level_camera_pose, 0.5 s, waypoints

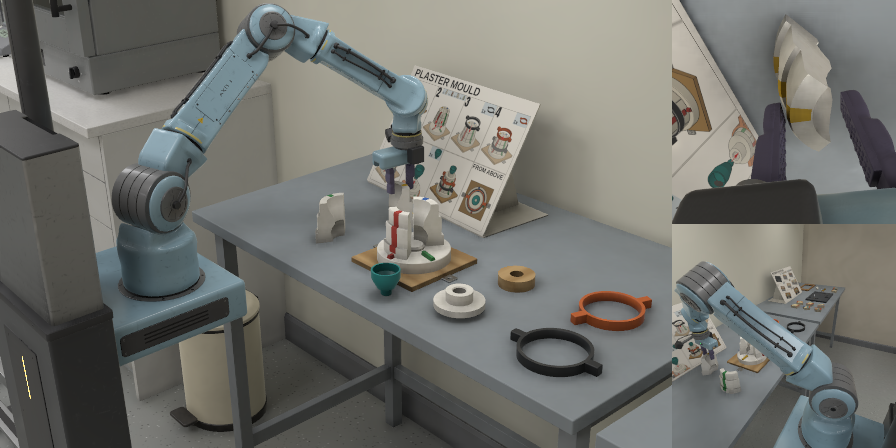R 126 774 1944, 0 100 0, -86 0 -52, 38. Base. Camera 1714, -2 41 91, 100 4 0
R532694736500600500414500448038 B500500500

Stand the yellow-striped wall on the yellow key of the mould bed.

R531694736500600500414500448000
